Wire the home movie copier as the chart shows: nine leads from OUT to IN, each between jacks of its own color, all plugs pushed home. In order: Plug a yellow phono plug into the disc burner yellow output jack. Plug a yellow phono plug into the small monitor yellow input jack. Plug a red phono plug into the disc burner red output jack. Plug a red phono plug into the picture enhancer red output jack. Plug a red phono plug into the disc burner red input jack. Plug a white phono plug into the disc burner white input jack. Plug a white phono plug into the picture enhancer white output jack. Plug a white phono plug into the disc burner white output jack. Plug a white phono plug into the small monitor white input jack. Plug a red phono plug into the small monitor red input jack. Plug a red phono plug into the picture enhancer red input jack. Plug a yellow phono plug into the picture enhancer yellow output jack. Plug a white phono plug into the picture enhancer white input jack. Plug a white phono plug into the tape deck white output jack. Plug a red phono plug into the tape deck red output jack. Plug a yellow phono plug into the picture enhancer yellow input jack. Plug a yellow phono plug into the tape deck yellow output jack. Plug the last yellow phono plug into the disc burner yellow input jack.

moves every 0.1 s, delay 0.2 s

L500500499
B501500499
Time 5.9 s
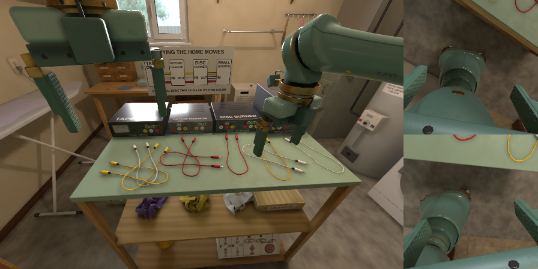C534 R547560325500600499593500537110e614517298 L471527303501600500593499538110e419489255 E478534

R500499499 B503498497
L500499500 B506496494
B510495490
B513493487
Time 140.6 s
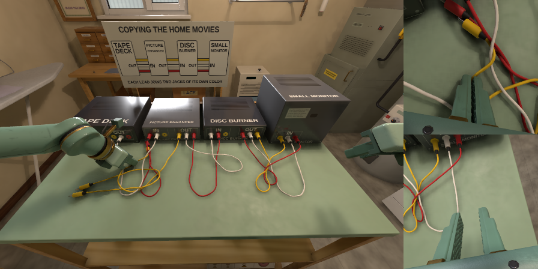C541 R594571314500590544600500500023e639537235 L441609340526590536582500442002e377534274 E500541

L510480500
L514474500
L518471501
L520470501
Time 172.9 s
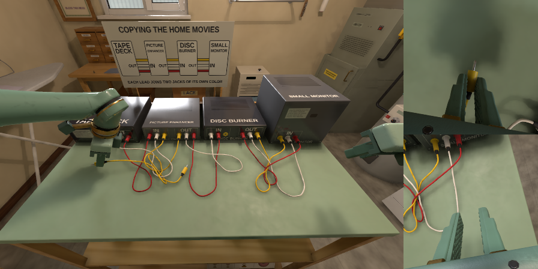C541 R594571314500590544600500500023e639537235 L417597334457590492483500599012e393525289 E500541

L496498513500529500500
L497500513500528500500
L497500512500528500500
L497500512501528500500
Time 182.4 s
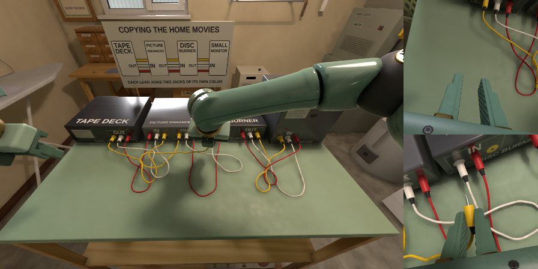C541 R515593351504590544600500492012e576523303 L409571316500589545600500500022e363536238 E500541

R525514518500493500500
R515518511
R510519506
R506516503
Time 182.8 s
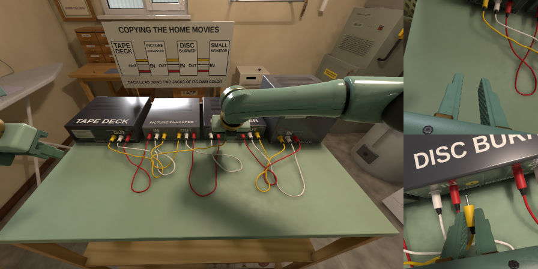C541 R524599358500590544600500500012e586530302 L409571316500589545600500500022e363536238 E500541

R504511502
R502505501
hold
hold
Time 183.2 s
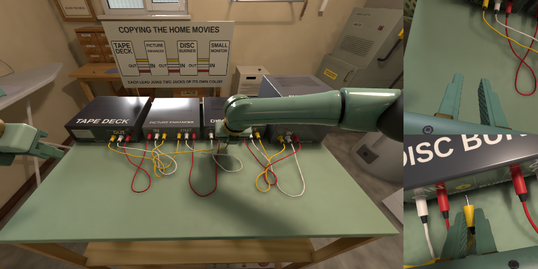C541 R525603359500590544600500500012e587533302 L409571316500589545600500500022e363536238 E500541

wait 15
R499499502501500500500
R498499504
R499500504
R500500504
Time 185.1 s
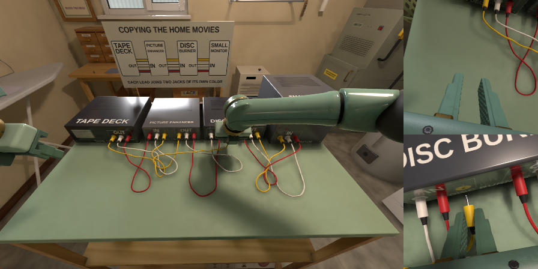C541 R525603361500589545600500500012e586533302 L409571316500589545600500500022e363536238 E500541

R500500505501499500500
R500499505
R500499505
R500499505
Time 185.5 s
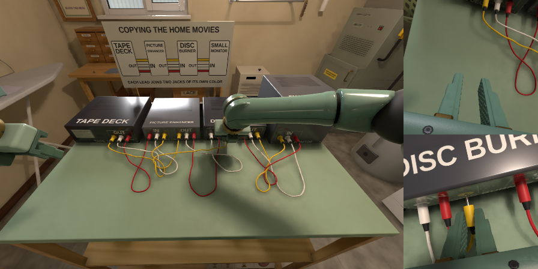C541 R525604363499589545600500501012e585534302 L409571316500589545600500500022e363536238 E500541

R501499506
R501499506501500500500
R501499507
R501500507502500499500
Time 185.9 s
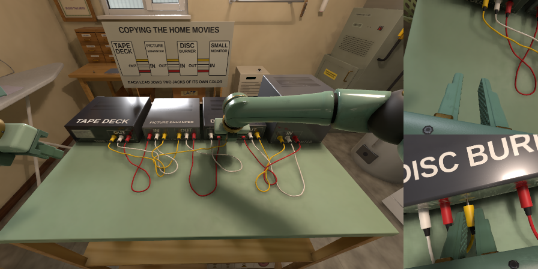C541 R525604364499589545600501501012e585535303 L409571316500589545600500500022e363536238 E500541

R501500508
R501499509502500500500
hold
hold
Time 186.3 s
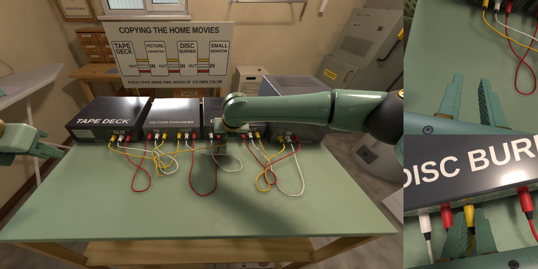C541 R525604366500589546600500501012e584535304 L409571316500589545600500500022e363536238 E500541

R501499504
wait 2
R501499502
R501499500501500500510
R501499500501500500508
hold
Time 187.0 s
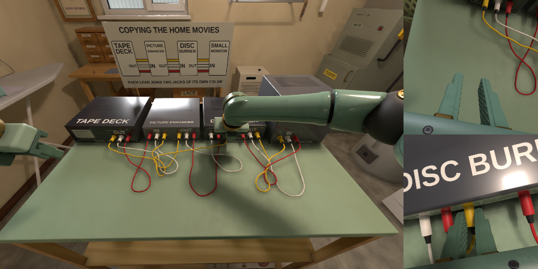C541 R525604366499589546600500501012e584535303 L409571316500589545600500500022e363536238 E500541

hold
hold
hold
R500498499
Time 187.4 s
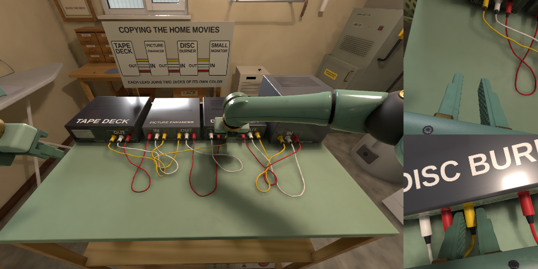C541 R525604366499589547600500501020e584535303 L409571316500589545600500500022e363536238 E500541

R500494498
R502488496
R508481491
R516476485
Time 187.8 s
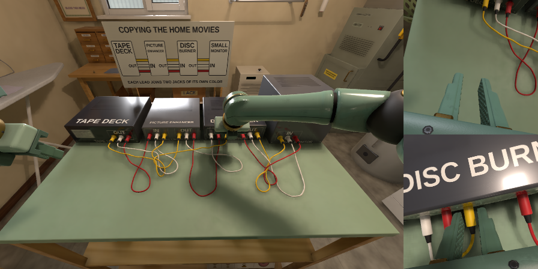C541 R525600365499588547600500501020e585534302 L409571316500589545600500500022e363536238 E500541

R524476476
R530480469500501500540
R534483465
R535485465
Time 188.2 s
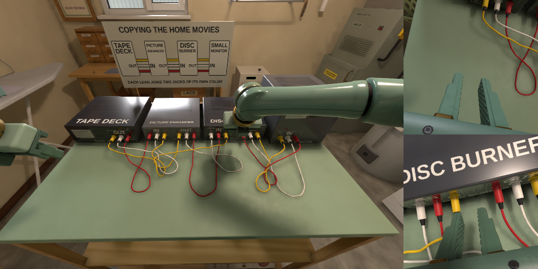C541 R536591355499588547600500500037e597527297 L409571316500589545600500500022e363536238 E500541

R536485464
R536486464
R536486464
R536485464
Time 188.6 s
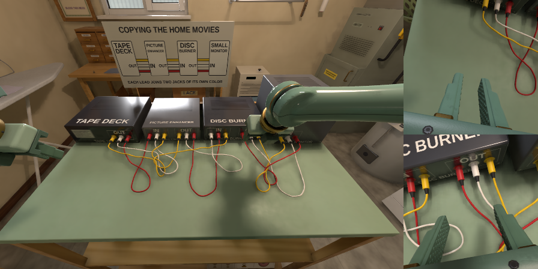C541 R549586342499588547600501500060e613524284 L409571316500589545600500500022e363536238 E500541

R536485464
R536486464
R534487465
R531488468
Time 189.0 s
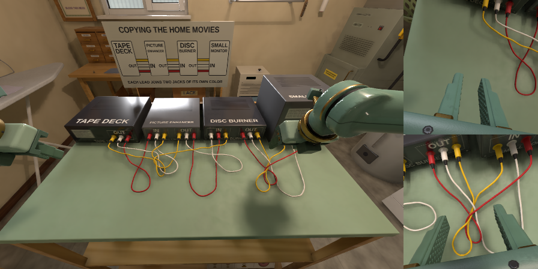C541 R563580327499588547600501500060e628525267 L409571316500589545600500500022e363536238 E500541

R524490476
R516494484
R508497492
hold
